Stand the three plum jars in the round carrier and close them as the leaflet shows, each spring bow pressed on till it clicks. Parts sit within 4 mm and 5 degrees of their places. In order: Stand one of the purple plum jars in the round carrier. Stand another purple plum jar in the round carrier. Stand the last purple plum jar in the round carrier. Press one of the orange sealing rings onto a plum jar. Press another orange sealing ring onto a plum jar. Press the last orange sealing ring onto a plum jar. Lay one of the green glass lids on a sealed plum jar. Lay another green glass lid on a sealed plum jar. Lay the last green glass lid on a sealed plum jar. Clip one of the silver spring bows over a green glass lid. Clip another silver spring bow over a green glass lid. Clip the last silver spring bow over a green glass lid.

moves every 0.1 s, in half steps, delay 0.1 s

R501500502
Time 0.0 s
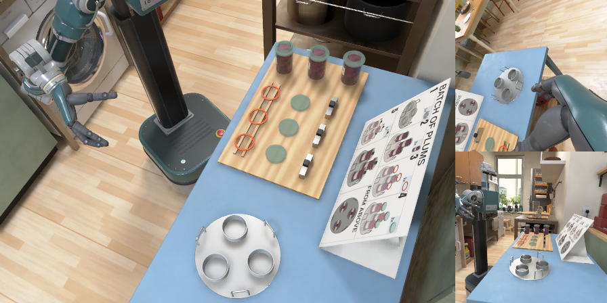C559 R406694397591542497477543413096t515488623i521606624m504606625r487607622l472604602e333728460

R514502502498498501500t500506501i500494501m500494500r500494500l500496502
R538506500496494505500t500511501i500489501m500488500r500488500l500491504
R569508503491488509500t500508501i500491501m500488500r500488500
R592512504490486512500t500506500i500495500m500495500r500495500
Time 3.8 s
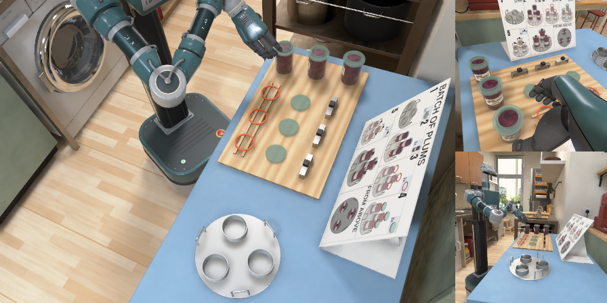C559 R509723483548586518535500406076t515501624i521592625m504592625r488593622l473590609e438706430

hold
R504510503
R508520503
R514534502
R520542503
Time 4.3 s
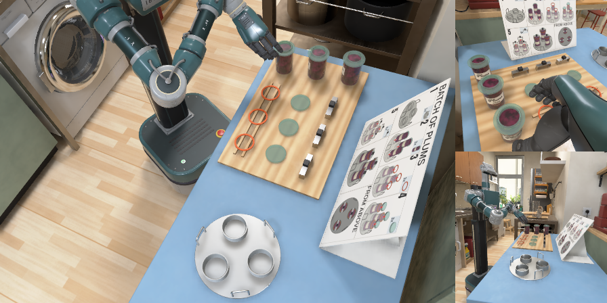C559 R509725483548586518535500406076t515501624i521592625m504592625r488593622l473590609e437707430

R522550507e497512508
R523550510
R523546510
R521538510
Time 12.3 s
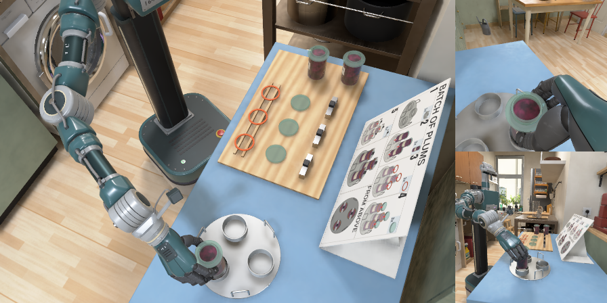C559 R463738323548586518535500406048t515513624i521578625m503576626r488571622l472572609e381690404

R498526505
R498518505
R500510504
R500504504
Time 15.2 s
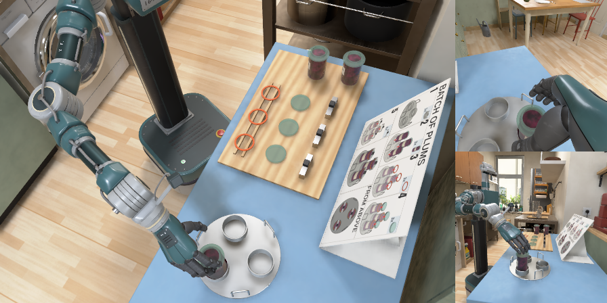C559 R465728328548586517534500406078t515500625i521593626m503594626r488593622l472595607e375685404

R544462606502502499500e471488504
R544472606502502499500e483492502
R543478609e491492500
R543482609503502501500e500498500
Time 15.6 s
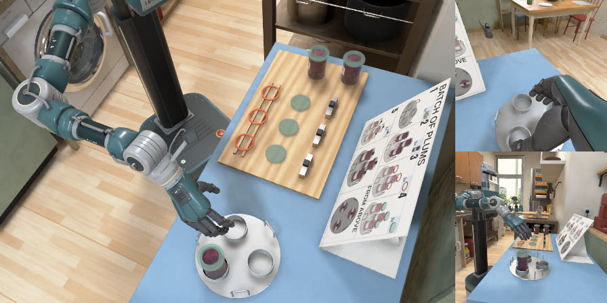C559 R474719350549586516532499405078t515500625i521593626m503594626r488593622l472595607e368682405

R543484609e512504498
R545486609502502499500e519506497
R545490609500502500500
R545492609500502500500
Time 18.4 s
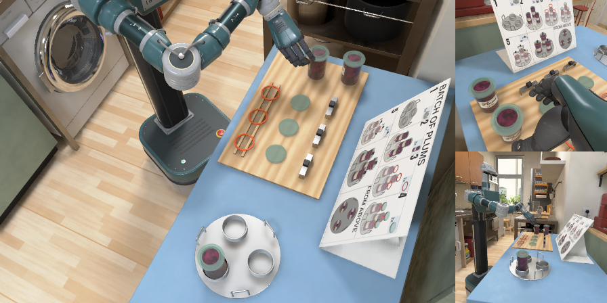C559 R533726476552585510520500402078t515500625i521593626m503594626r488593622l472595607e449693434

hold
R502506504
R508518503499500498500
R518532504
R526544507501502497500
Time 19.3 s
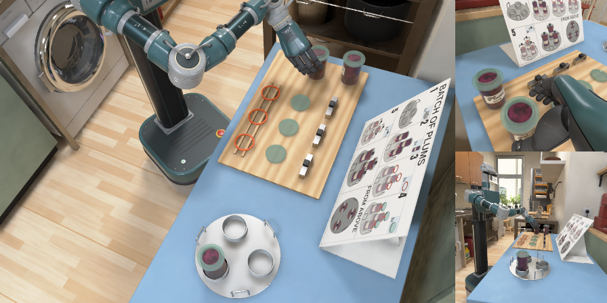C559 R540737477553584510519500402078t515500625i521593626m503594626r488593622l472595607e451698439

R511518503e498522514
hold
hold
hold
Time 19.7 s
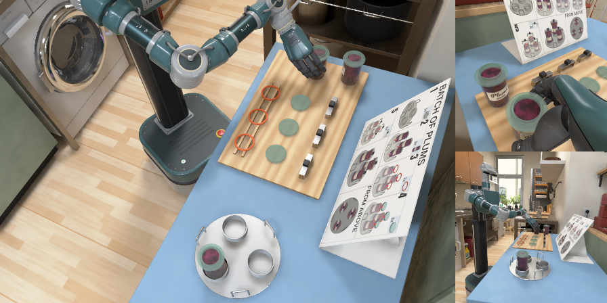C559 R543741478553584510519500402078t515500625i521593626m503594626r488593622l472595607e451702442

hold
hold
R497500499
R496500497
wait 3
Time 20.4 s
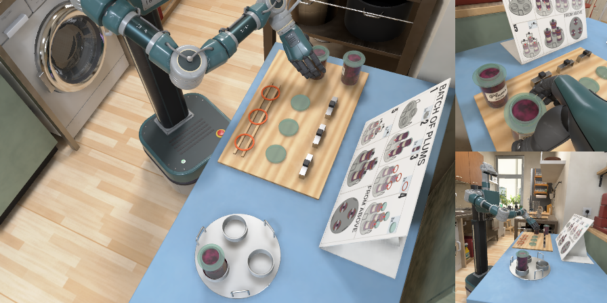C559 R543741477553584510519500402078t515500625i521593626m503594626r488593622l472595607e450702442

R498500501t500504500i500496500m501496500r500496500l500496502
hold
Rt500504500i500496500m500496500r500496500
Rt500504500i500496500m500495500r500496500l501495501
Rt500504500i500496500r500496500l501494500
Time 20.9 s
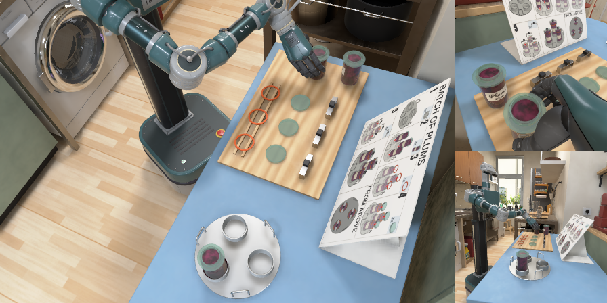C559 R543741477553584510519500402071t515503625i521590626m504590626r488590622l472591609e450702442

Rt500504500i500496500m500495500r500496500
Rt500504500i500496500m500495500r500495500l500496500
Rt500504500i500496500m500495500r500495500l499495500
Rt500504500i500496500m500494500r500495500l500494500
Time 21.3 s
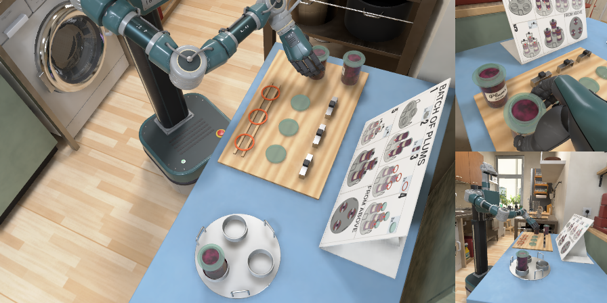C559 R543741477553584510519500402060t515508625i521584626m504584626r488584622l473584609e450702442

Rt500499500i500495500m500494500r500495500l500495500
Ri500495500m500494500r500495500l500495500
Ri500495500m500494500r500495500l500494500
Ri500495500m500494500r500495500
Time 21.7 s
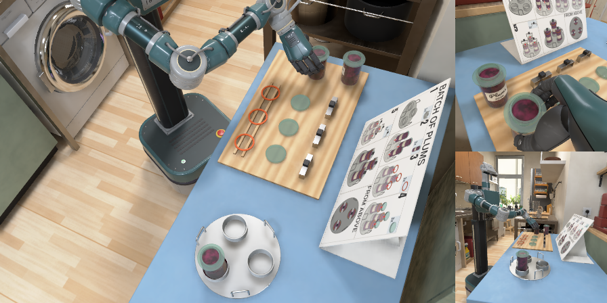C559 R543741477553584510519500402054t515508625i521579626m504577626r488578622l472577609e450702442

Ri500494500m500494500r500495500l500495500
Rt500503500i500498500m500498499r500494500l500498500
Rt500513499i500495499m500497498
Rt501521498i500492498m500496498
Rt501523497i499489498m500493498
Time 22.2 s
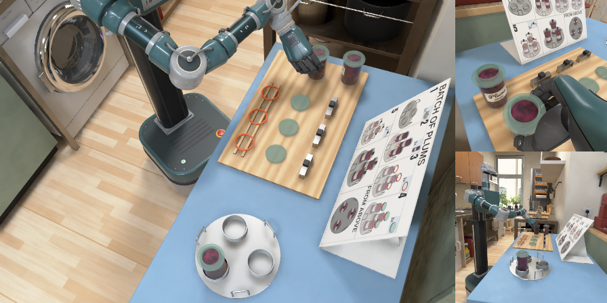C559 R543741477553584510519500402051t515509625i521576626m504574626r488570622l472571609e450702442

R498490501t501523497i499486497m500490498
R498472496i499485497r500497500l500497500
R492452480
R480442449
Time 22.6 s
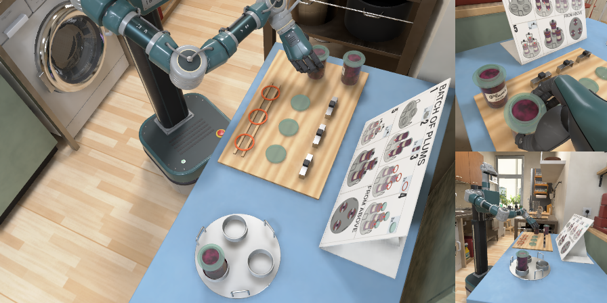C559 R543741477553584510519500402048t515511624i521576625m503574626r488570622l472571609e451702442

R470444421e461472434
R465454403e448472426
R463462398e440476428
R462470396e434482433
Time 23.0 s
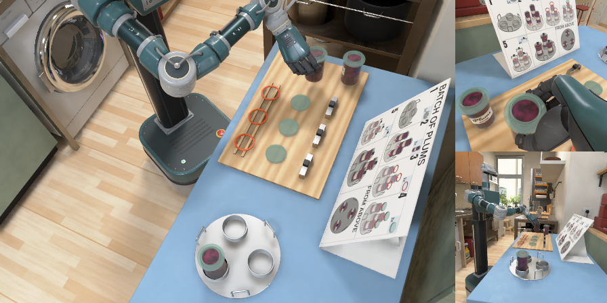C559 R539730466553584510519500402048t514511624i520575625m503573626r488567622l472569609e444697430

R463474398e430484439
R464478395e429484445
R464482395e427484450
R462484396e427484455
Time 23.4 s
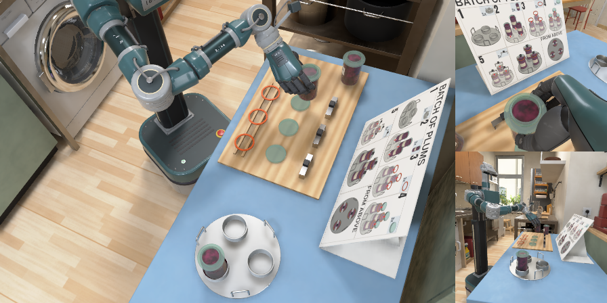C559 R530725442553584510519500402048t514511624i520575625m503573626r488567622l472569609e430693418

R462486396e428484461
R464486395e431484466
R464488395499500498500e433484471
R464488395
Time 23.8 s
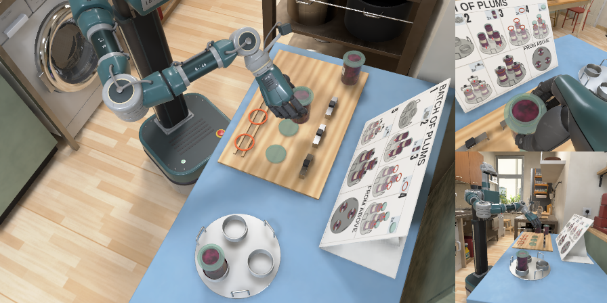C559 R523722420553584510519500402048t514511624i520575625m503573626r488567622l472569609e415690409

R464492395
R464492395
R462494396e451486487
R462494396e456484489
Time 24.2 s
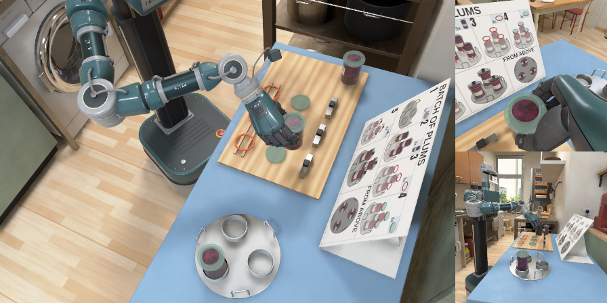C559 R516721398553584511519500402048t514511624i520575625m503573626r488567622l472569609e402688405

R464496395e460486492
R464498395e468490494
R464498395e478492496
R463498398e483494498
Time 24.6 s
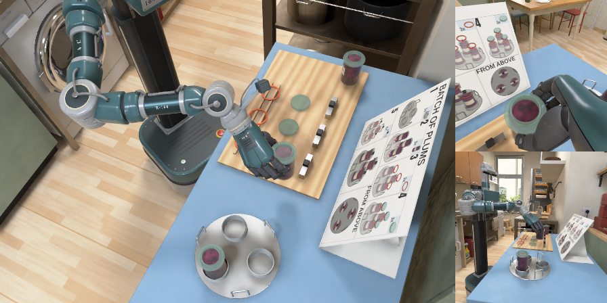C559 R508721376553584511519500402048t514511624i520575625m503573626r488567622l472569609e394685403

R462502396e490494498
R462506396e497494499
R464508395497502499500e507498501
R463512398e519504502
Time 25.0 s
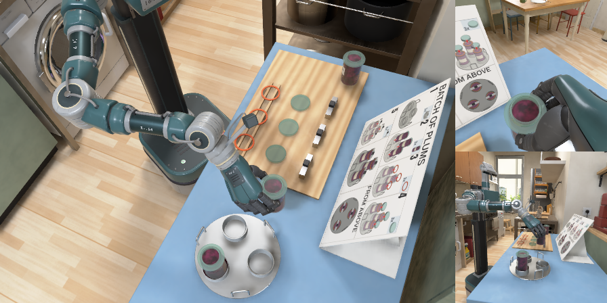C559 R501723354553584511520501402048t514511624i520575625m503573626r488567622l472569609e392684403

R465518401e530502502
R466528405t503523497
R473532422
R480536449
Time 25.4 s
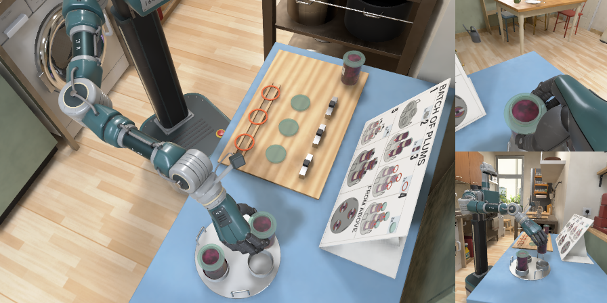C559 R494727333553584511519500402048t514511624i520575625m503573626r488567622l472569609e397684403

R490530476
R496516493
hold
hold
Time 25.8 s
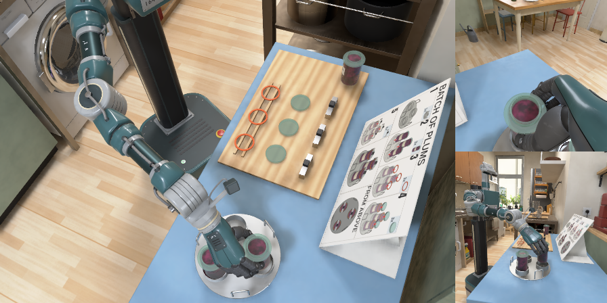C559 R491733325553584511519501402048t515511624i520575625m503573626r488567622l472569609e403687405

hold
R498496505
hold
R498494510
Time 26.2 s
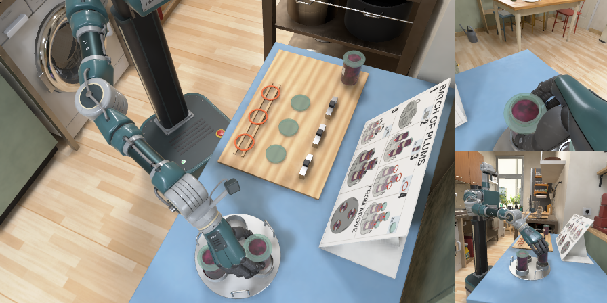C559 R491734325553584511519500402048t515511624i520575625m503573626r488567622l472569609e404687405

hold
hold
hold
R501504506
R500514504
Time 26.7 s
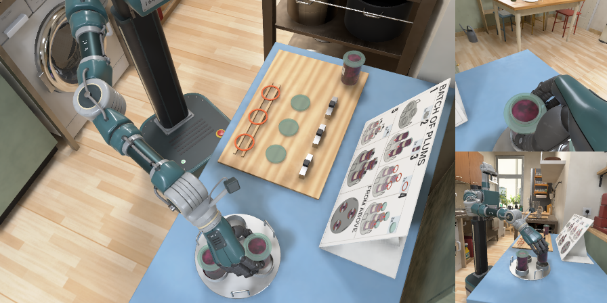C559 R491733325553584510519500402048t515511624i520575625m503573626r488567622l472569609e403687405

R500526504
R500530504
R500532504
R500528504
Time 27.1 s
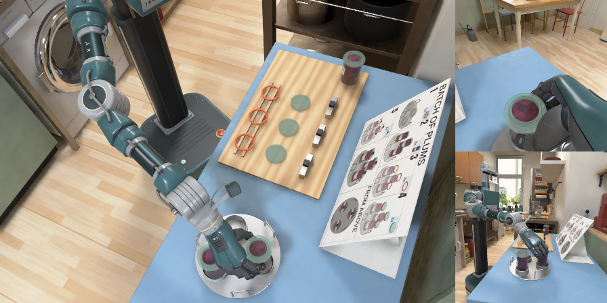C559 R491739325553584511519500402048t515511624i520575625m503573626r488567622l472569609e405689406

R498522505
R497514506
hold
R497502506
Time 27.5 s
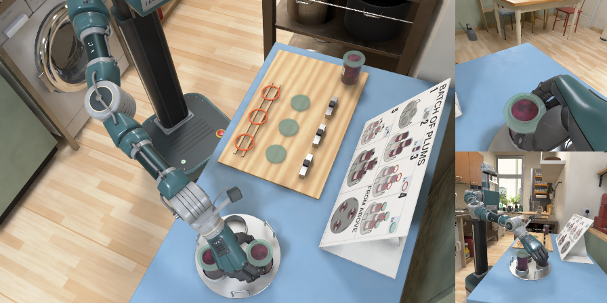C559 R492744325553584511519500402048t516510624i521575625m503573626r488567622l472569609e407691407

Rt500523497
R498502505
hold
hold
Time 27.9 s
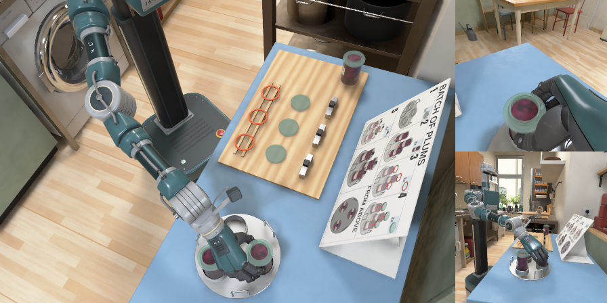C559 R492744325553584510519500402048t516510625i521575625m503573626r488567622l472569609e407691407

R498500505t499518498i500490498m501494498
R498498505t500506500i500497500m500498500
Rt500499500i500501500m500501500r500501500l500501500
Rt500499500i500501500m500501500r500502500l500502500
Rt500498500i500502500m500502500r500503500l500503500
Rt500498500i500502500m500502500r500503500l500503500
Rt499495500i500507500m500507500r500507500l500507500
